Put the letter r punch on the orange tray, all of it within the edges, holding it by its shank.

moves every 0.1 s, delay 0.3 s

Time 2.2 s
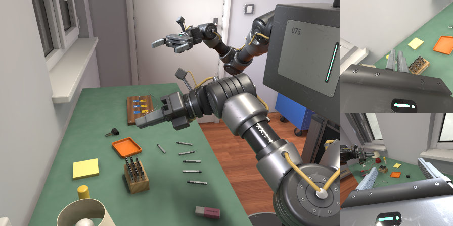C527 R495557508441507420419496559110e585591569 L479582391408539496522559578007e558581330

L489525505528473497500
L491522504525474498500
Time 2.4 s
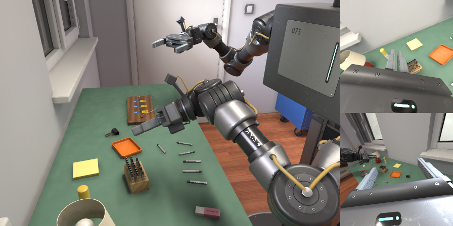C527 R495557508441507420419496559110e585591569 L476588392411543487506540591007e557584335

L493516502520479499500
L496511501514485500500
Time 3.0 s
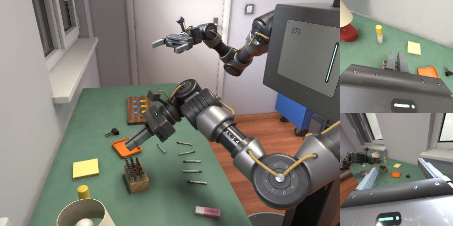C527 R495557508441507420419496559110e585591569 L472599394422556472467501594007e555588347

hold
L501501500
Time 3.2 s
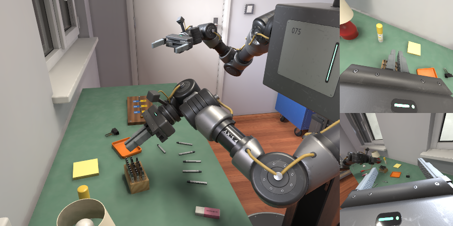C527 R495557508441507420419496559110e585591569 L472599394422556471465500594007e555588349

L503505499501500498500
L506509499502500496500
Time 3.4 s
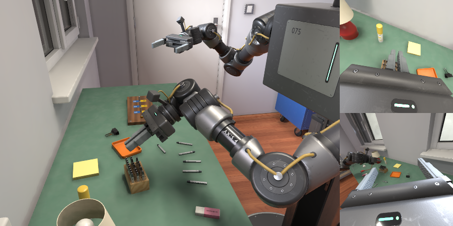C527 R495557508441507420419496559110e585591569 L472599394422556471465500594007e555588349

L511515500503500493500
L515520500503500491500
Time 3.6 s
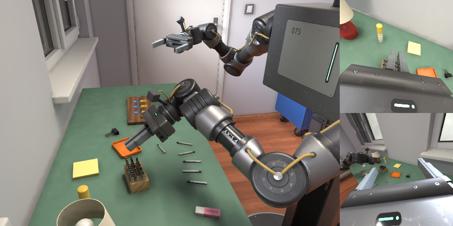C527 R495557508441507420419496559110e585591569 L472599394423556471465500594007e555588349

L516523500504499490500
L514522500504499490500
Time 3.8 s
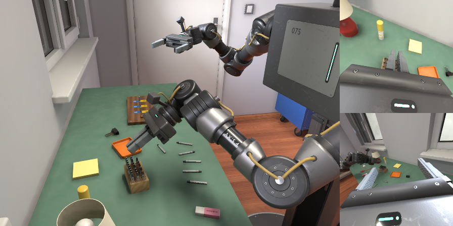C527 R495557508441507420419496559110e585591569 L474602394426561472465500594007e558592351

L510518500503499492500
L506512500502500495500
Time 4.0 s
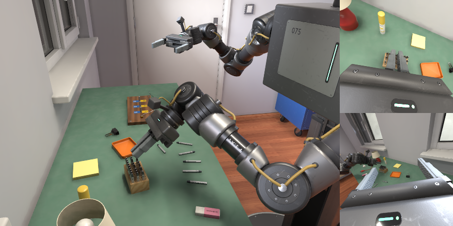C527 R495557508441507420419496559110e585591569 L477606394429565473465500594007e559595352

hold
L501502500500500499500
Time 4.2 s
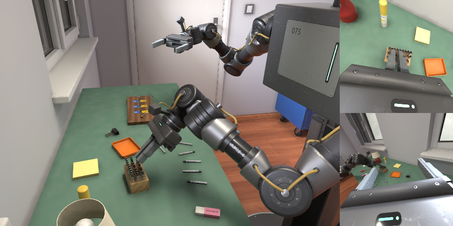C527 R495557508441507420419496559110e585591569 L480611394435572475464500593007e564601357

L500500500
hold
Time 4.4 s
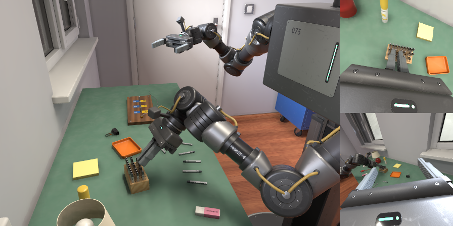C527 R495557508441507420419496559110e585591569 L480612394436573476464500593007e565602357

hold
hold
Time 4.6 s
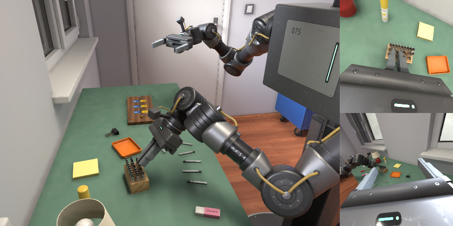C527 R495557508441507420419496559110e585591569 L480613394436573476464500593007e565602358

L500505499
L500510499
L500514499
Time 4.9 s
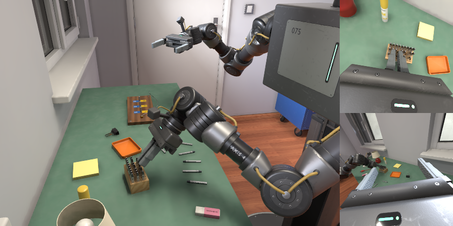C527 R495557508441507420419496559110e585591569 L480612394437573476464500593007e565602358

L500515499500501500500
L500514500
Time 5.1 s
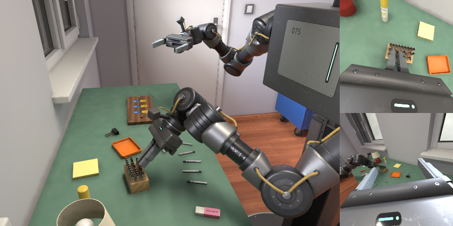C527 R495557508441507420419496559110e585591569 L480614394437573475464500593007e565602357

L500511500
L500506500
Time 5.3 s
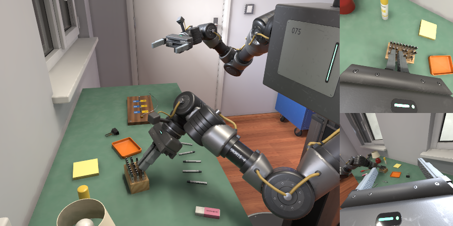C527 R495557508441507420419496559110e585591569 L480617394436573476464500593007e565602355

L500503500
hold
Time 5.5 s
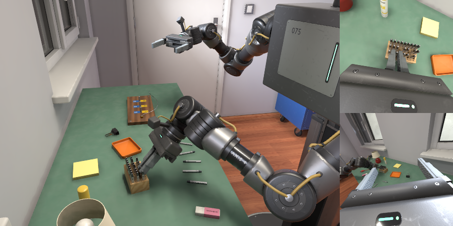C527 R495557508441507420419496559110e585591569 L480620394436573476465500594007e565602354

hold
L500500500500500500493
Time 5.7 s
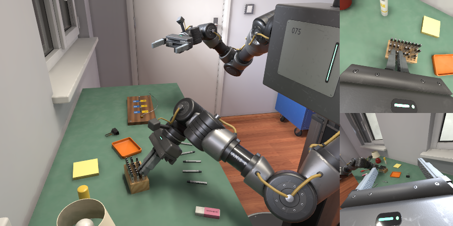C527 R495557508441507420419496559110e585591569 L480621394436573476465500594007e565602354

hold
hold
hold
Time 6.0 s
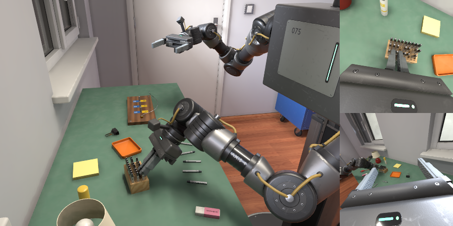C527 R495557508441507420419496559110e585591569 L480621394436573476465500594007e565602354

hold
hold
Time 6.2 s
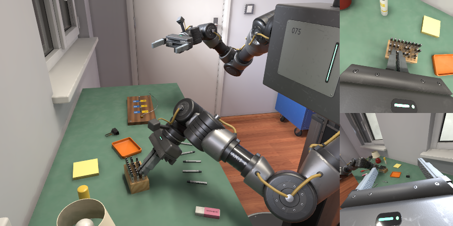C527 R495557508441507420419496559110e585591569 L480621394436573476465500594005e565602354

hold
L501496499
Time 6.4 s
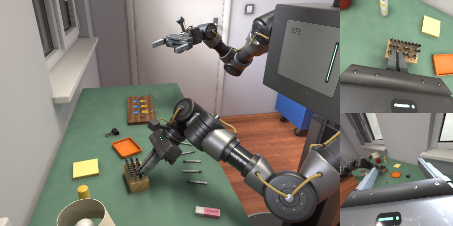C527 R495557508441507420419496559110e585591569 L480621394436573476465500594005e565602354

L501491499
L500485500
L500480500
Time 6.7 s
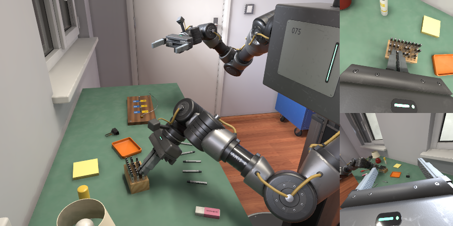C527 R495557508441507420419496559110e585591569 L480621394436573476465500594005e565602354

L500474500
L501471500e496498516
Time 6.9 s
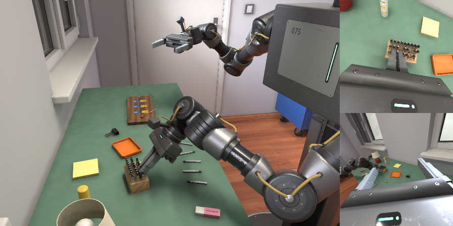C527 R495557508441507420419496559110e585591569 L480618394436573476465500594005e565602355

L500473500e495497516
L500479500
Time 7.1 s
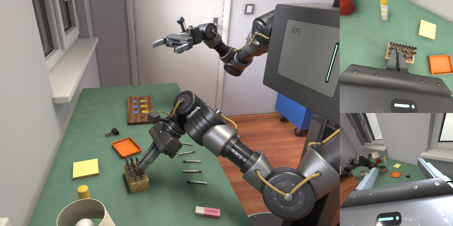C527 R495557508441507420419496559110e585591569 L480613394436573476465500594005e565602357

L500488500
hold
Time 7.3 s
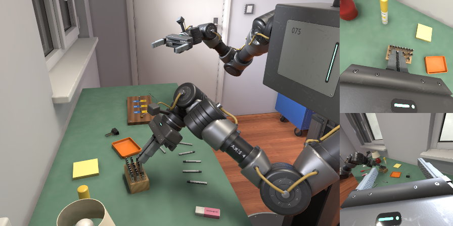C527 R495557508441507420419496559110e585591569 L480607394436573476465500594005e564602361

hold
hold
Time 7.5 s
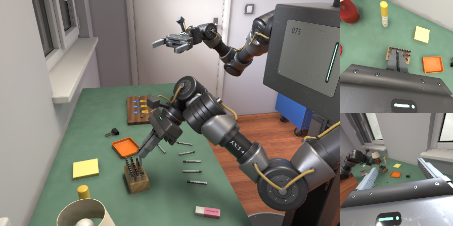C527 R495557508441507420419496559110e585591569 L480604394436573476465500594005e563601363

L499498502497503500500
L497496506492507499500
L495493511486514497500
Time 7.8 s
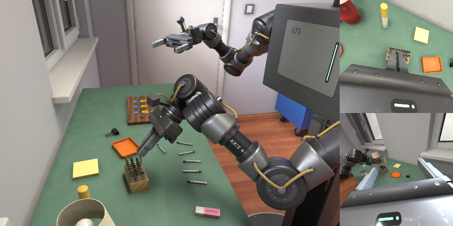C527 R495557508441507420419496559110e585591569 L480604394436573476465500594005e563601363

L494492516481521495500
L493493519478526494500
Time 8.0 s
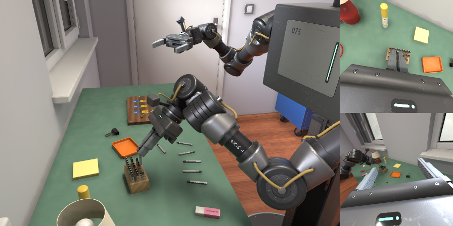C527 R495557508441507420419496559110e585591569 L480603394436573476467503594005e562600363

L492495520477529493500
L492497520476530493500
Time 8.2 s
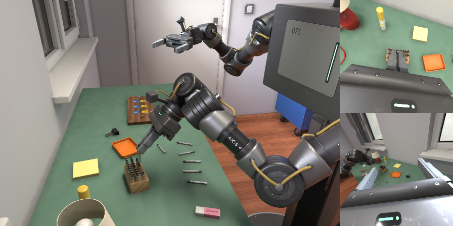C527 R495557508441507420419496559110e585591569 L479602397435571475478514597005e560598365

L492499519476531493500
L492501519477532494500
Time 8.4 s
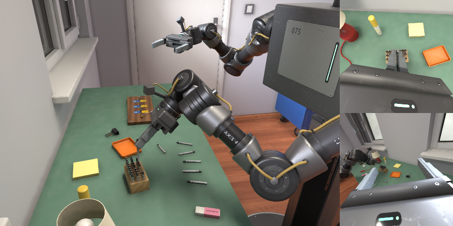C527 R495557508441507420419496559110e585591569 L478601400434571475493527596005e560597366

L492502518477532494500
L493505518477532494500
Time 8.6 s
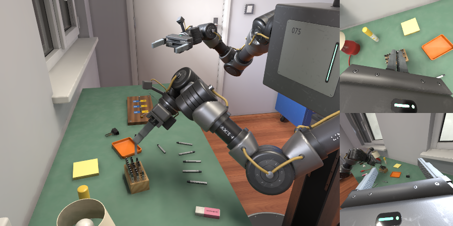C527 R495557508441507420419496559110e585591569 L476600404432570478514542589005e558595368

L493505518477532495500
L494506517478532495500
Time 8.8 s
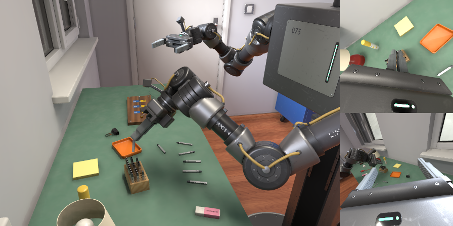C527 R495557508441507420419496559110e585591569 L474600408431570481535555576005e556593370

L493506516478533496500e485477493
L494508516479533497500
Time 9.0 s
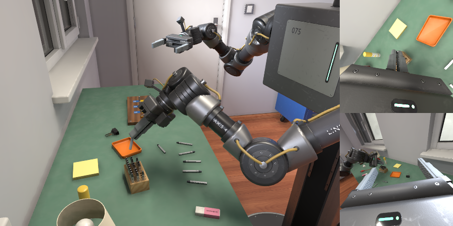C527 R495557508441507420419496559110e585591569 L473601412430570486553565555005e555591370

L494509515479533497500
L494510515479533498500
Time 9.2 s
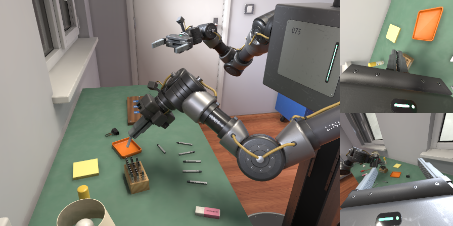C527 R495557508441507420419496559110e585591569 L471602415429570490565570530005e552588370

L493510515478533499500
L494511515479533500500
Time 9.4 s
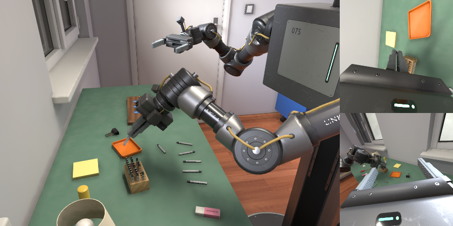C527 R495557508441507420419496559110e585591569 L470604419429570496570571504005e549582368

L494511514479534500500
L494512514479534501500
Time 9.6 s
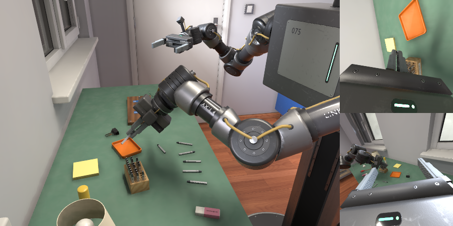C527 R495557508441507420419496559110e585591569 L469606422430571502569568476005e546576365

L494512514479534503500
L495513514479534504500
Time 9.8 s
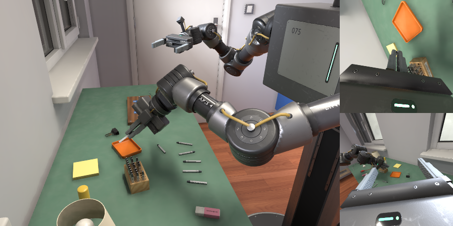C527 R495557508441507420419496559110e585591569 L467609425431572506560562451005e544571363

L495514514479534505500
L496514514479534505500
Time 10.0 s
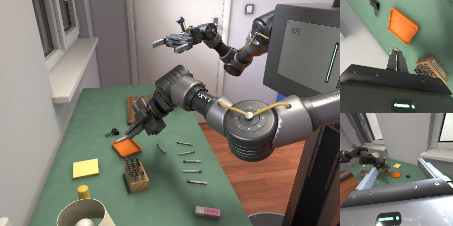C527 R495557508441507420419496559110e585591569 L466612429433573513541551424005e541564362

L496515512480533506500
L496514510481531507500
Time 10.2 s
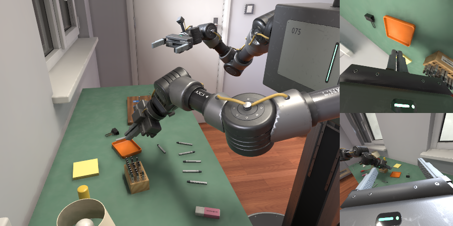C527 R495557508441507420419496559110e585591569 L465615431435574518520539410005e540561363

L496513509484527507500
L498510507487520505500
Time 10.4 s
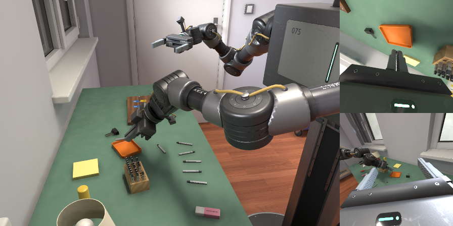C527 R495557508441507420419496559110e585591569 L464617433436574521502529404005e540559364

L499507504491513504500
L500503502496507502500
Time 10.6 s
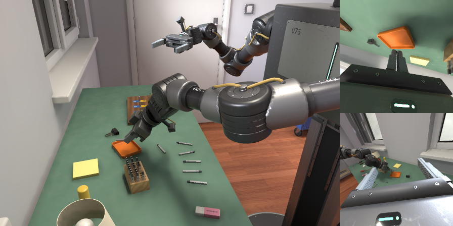C527 R495557508441507420419496559110e585591569 L463621436438574525474511404005e539556366

hold
hold
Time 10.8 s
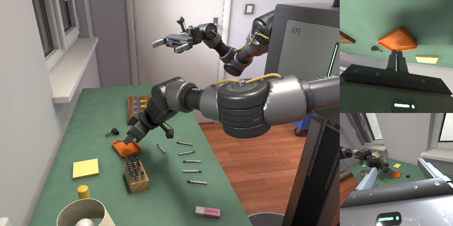C527 R495557508441507420419496559110e585591569 L462622437439574527464504407005e539556367

hold
hold
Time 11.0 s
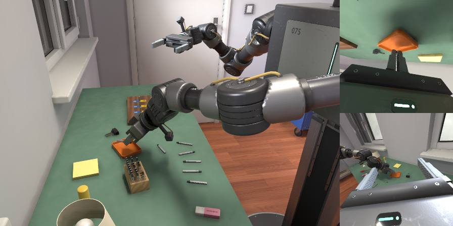C527 R495557508441507420419496559110e585591569 L463623438439574528458500409005e539555368

L500505500
L500510500
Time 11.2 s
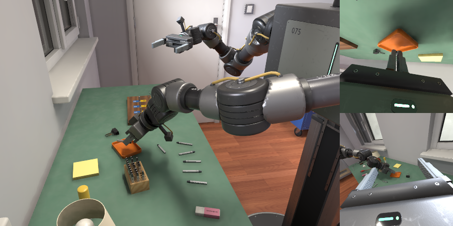C527 R495557508441507420419496559110e585591569 L462623438439574528458500409005e539555368

L501512500
L501511500
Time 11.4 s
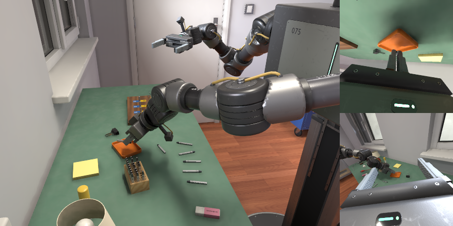C527 R495557508441507420419496559110e585591569 L462623438439574528458500409005e539555368

L500508500
L500505500
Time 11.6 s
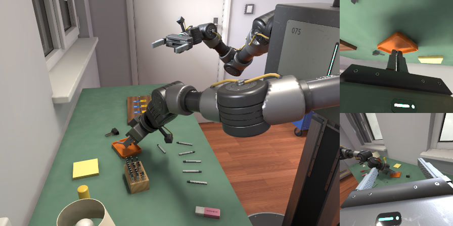C527 R495557508441507420419496559110e585591569 L462627438439574528458500409005e539557368

hold
hold
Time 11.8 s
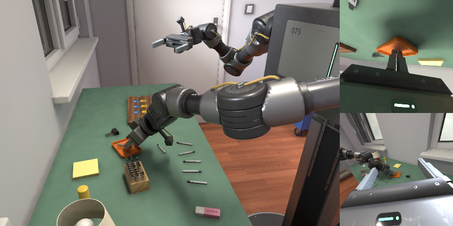C527 R495557508441507420419496559110e585591569 L462628438439574528458500409005e539558368

hold
L500500499500500500510
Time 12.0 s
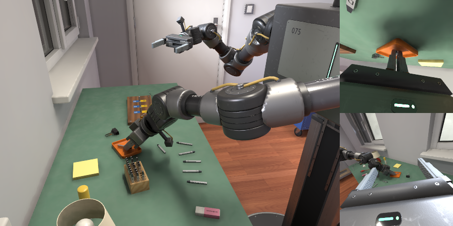C527 R495557508441507420419496559110e585591569 L462629438439574528458500409005e540559369

L500500499500500500508
hold
hold
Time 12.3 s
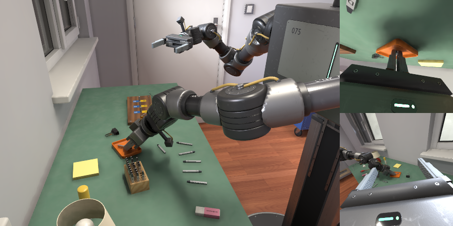C527 R495557508441507420419496559110e585591569 L462629438439574528458500409005e540559369

L501496500
L503489499
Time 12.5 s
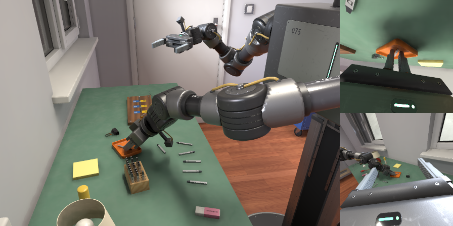C527 R495557508441507420419496559110e585591569 L462629438439574528458500409013e540559369

L507479497
L513470494
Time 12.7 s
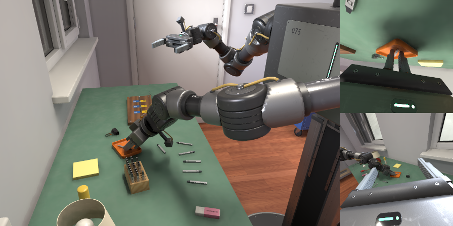C527 R495557508441507420419496559110e585591569 L462629438439574528458500409013e540559369

L518465491
L521463490
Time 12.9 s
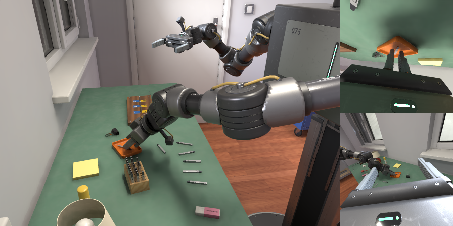C527 R495558508441507420419496559110e585591569 L464625437439574528458500409013e539556366

L519467491500500500522
L515474493
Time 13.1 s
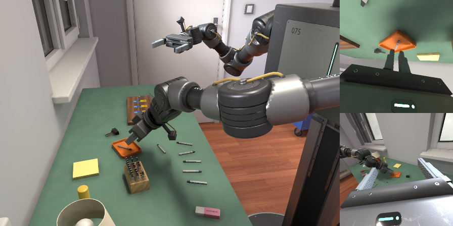C527 R495557508441507420419496559110e585591569 L467618436439574528458500409013e538552361

L509484496
L504493498
